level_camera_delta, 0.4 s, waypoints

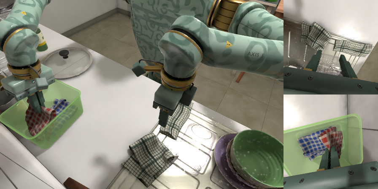R -301 415 311, -9 98 -18, -47 -21 -86, 3. L 78 368 260, 0 100 0, 52 0 86, 50. Base. Camera 810, 2 75 66, 100 -2 0

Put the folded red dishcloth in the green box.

R516530529514500492501 L500500500 B500500500
